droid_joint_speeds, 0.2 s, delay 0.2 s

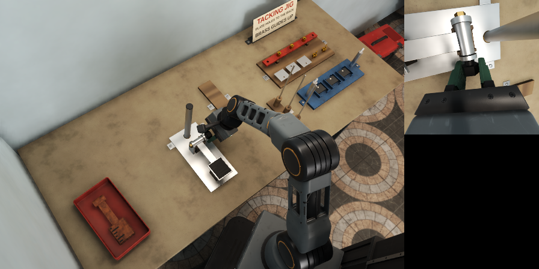R joints 40 24 110 37 43 -135, 459 -235 51, 38 21 -90, 87 -41 27, 28. Torso joints 414. Base. Camera 295 303 1088, 16 -45 -88, -88 -47 8

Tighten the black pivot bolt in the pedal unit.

[-0.02, 0.18, -0.29, -0.18, 0.41, 0.29, 0.54, 0.000, 0.000, 0.000, 0.00]
